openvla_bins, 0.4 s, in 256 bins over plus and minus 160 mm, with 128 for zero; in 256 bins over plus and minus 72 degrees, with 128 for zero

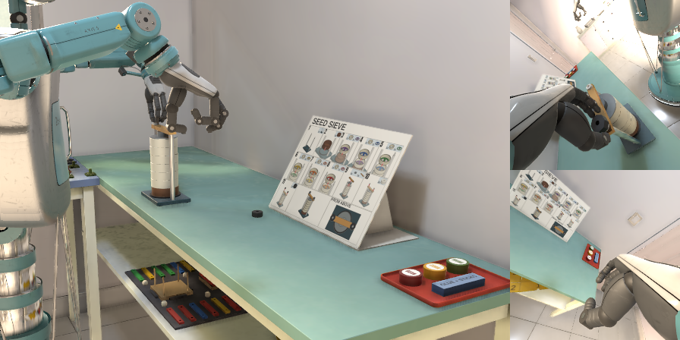R -108 -64 1110, 0 98 22, 97 -5 24, 21, tips 16 21 106, 17 72 107, 6 44 74. L -327 -174 1973, -1 98 22, -56 -19 81, 42, tips 15 -19 124, 24 -75 125, 6 -76 125. Base. Camera 1273, 0 -98 -21

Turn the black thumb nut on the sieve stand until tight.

128 128 128 128 128 128 58 128 128 128 128 128 128 128 128 128 129 128 127 128 56 112 113 128 128 128 128 128 128 128 128 128 128 128 128
